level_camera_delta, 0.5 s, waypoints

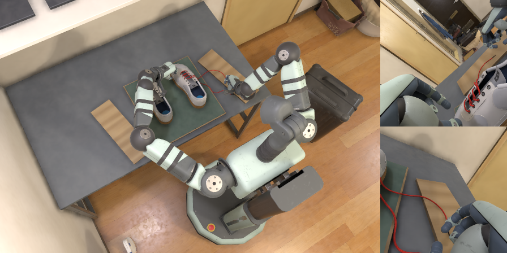R 264 1446 754, -37 93 7, 3 -6 100, 9, tips 15 24 90, 15 54 92, 6 36 63, -8 34 55. L 4 1333 744, 22 95 20, -64 30 -71, 9, tips 13 -24 104, 13 -55 105, 5 -37 63, -8 -34 56. Base. Camera 2260, 6 94 35, 100 -6 0

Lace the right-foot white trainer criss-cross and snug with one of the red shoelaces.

R501483502504434483501t500500500i500500500m500500500r500501500 L500500500500500500501t500500500i500499500m500499500r500500500 B500500500
